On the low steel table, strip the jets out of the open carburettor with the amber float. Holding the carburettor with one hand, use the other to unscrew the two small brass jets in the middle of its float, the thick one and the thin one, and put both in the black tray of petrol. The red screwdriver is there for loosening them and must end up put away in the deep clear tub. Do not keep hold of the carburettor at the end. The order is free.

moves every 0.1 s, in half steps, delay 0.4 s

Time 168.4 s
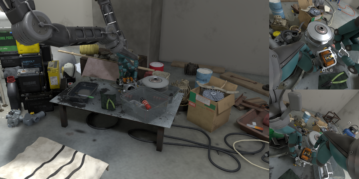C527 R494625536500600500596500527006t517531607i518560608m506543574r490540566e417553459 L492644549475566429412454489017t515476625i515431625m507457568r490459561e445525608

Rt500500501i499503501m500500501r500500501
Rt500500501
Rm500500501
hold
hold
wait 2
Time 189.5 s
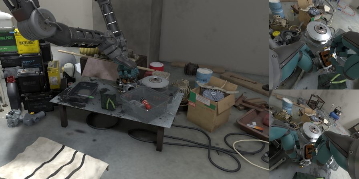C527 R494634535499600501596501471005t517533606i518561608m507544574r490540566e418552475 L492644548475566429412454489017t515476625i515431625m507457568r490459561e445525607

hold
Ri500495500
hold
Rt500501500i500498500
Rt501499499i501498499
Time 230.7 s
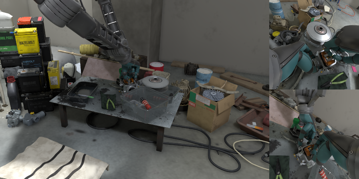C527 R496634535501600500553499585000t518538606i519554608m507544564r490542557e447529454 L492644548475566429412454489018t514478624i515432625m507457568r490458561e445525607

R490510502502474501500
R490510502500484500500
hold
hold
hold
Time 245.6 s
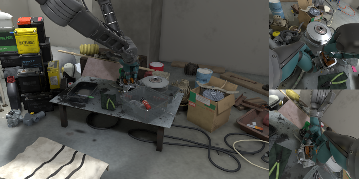C527 R496633535501600500525500597000t518535606i519554608m507544563r489542556e444534456 L492644548475566429412454489018t516477625i516432625m506456569r490459561e445525607

Rm499500505
R498502499499514502500m499500502
R498502499499532502500m500500502r500500501
R498500499500540500500m500500502e496502480
R497500501500542500500
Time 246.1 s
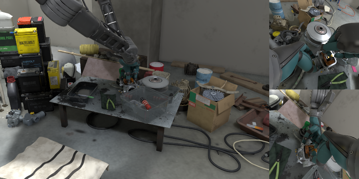C527 R496633535501600500525500597004t517533606i518561608m507544571r490540564e444533456 L492644548475566429412454489018t516477625i516432625m506456569r490459561e445525607

R495502502500544500500
R496500503501548498500
R497500501501550498500
R498500499500556500500
R498500499500568500500
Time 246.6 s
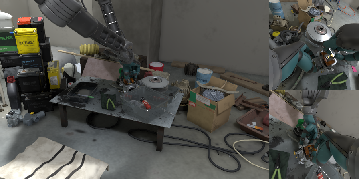C527 R496633535500600499553501585004t517533606i518561608m506543574r490540566e441536452 L492644548475566429412454489018t516477625i516432625m506456569r490459561e445525607

R499502497499582497500e439542541
R496500498499588497500
R497498501499590497500
R496500503500590500500e473514582
R496500503498582499500
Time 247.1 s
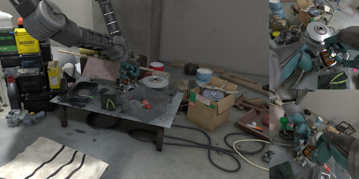C527 R496633534499600500589501545004t517533606i518561608m506543574r490540566e425548457 L492644548475566429412454489018t516477625i516432625m506456569r490459561e445525607

R497500501498550499500
hold
hold
Rt500504500i501495500
hold
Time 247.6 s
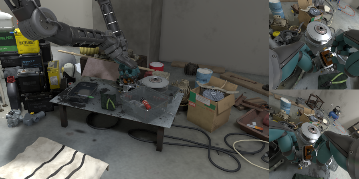C527 R495633534500600500596500470004t517533606i518561608m506543574r490540566e418552474 L492644548475566429412454489018t516477625i516432625m506456569r490459561e445525607

Ri500495500
Rt500502500i500495500
Ri500495500
Rt500502500i501495499
Rt500502500
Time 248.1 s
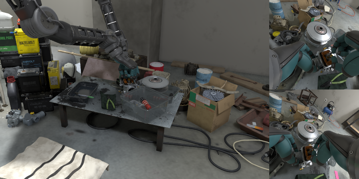C527 R495633534500600500595500468000t517537606i519557608m506543574r490540566e418551475 L492644548475566429412454489018t516477625i516432625m506456569r490459561e445525607

Rt501503498i501496497
Rt501510493i502490493m500500497r500500498
Rt502516489i503484489r500500497
R497500501t503518488i504483488m500500497
R495506502t503519488m500500497r500500497
R492512503500492500500t503519487i504483487m500500497r500500497
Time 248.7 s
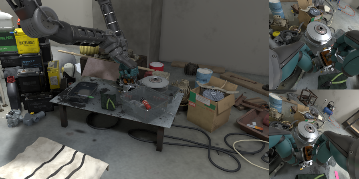C527 R495633534500600500595500468000t518538607i519553608m506543574r490540566e418551475 L492644548475566429412454489018t516477625i516432625m506456569r490459561e445525607

R492512503500460500500m500500497
R492512503499428502500m500500497r500501497
R493514501499412502500e525490423
R495514502499410502500m500500497r500501497e541478426
R495514502499410502500e552468436
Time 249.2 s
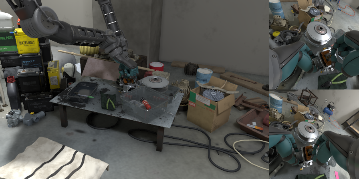C527 R495633535501600500596499473000t517538607i519553608m506544569r490540561e418552472 L492644548475566430412454489018t515477625i516432625m506456569r490459561e445525607

R491514505501412503500m500500497r500501498e563458453
R489512504501426503500e563454471
R490514502499442502500e560454487
R489514504499448502500t501519488m500501499r500501499
R488514501499452502500
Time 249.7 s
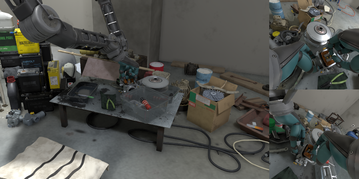C527 R496634535501600500587500549000t519537606i519553608m506544565r490541557e429545454 L492644548475566429412454489018t515477625i516432625m506456569r490459561e445525607

R489514499499456502500e540462518
R489514499499460502500e522478522
R489514499499462502500
R491512500499462502500
R492508498500474500500
